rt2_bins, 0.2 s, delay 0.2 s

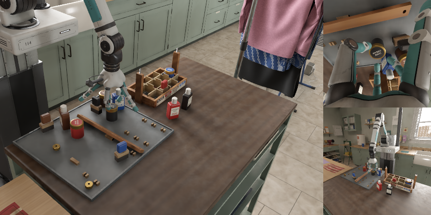R 509 52 972, 0 0 -100, -42 91 0, 55, tips 0 -36 147, 111 -36 131, 21 29 146, -21 29 146, -108 -35 133. Base. Camera 1215 -725 1683, -43 70 -57, 82 57 9

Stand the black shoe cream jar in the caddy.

0 128 128 121 128 128 128 166 128 128 128 128 128 128 128 128 128 128 128 128 128 128 128 128 128 128
